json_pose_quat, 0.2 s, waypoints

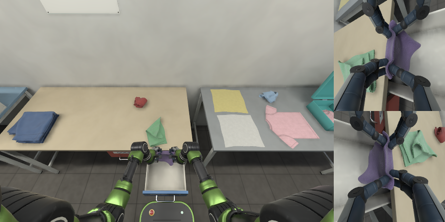R 472 -34 820, 49 45 -75, 84 0 55, 1, tips 0 -8 141, 12 8 144, -12 10 144. L 473 53 820, 49 -46 -74, -84 0 -55, 1, tips 0 8 141, 12 -10 144, -12 -11 145. Base. Head 0 52. Camera 108 0 1762, 62 0 -78, 0 -100 0
{"right": {"position": [0.472, -0.034, 0.820], "rotation": [0.040, 0.612, 0.706, 0.355], "gripper": 0.001, "thumb": [0.000, -0.008, 0.141], "index": [0.012, 0.008, 0.144], "middle": [-0.012, 0.010, 0.144]}, "left": {"position": [0.473, 0.053, 0.820], "rotation": [0.037, -0.612, 0.705, -0.357], "gripper": 0.001, "thumb": [0.000, 0.008, 0.141], "index": [0.012, -0.010, 0.144], "middle": [-0.012, -0.011, 0.145]}, "base": [0.000, 0.000, 0.000], "head": [0.001, 0.900]}

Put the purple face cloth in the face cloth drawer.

{"right": {"position": [0.476, -0.035, 0.796], "rotation": [0.042, 0.610, 0.706, 0.357], "gripper": 0.000, "thumb": [0.000, 0.010, 0.131], "index": [0.012, -0.008, 0.136], "middle": [-0.012, -0.008, 0.136]}, "left": {"position": [0.477, 0.053, 0.795], "rotation": [0.042, -0.610, 0.707, -0.356], "gripper": 0.000, "thumb": [0.000, -0.012, 0.130], "index": [0.012, 0.007, 0.136], "middle": [-0.012, 0.008, 0.136]}, "head": [0.004, 0.901]}
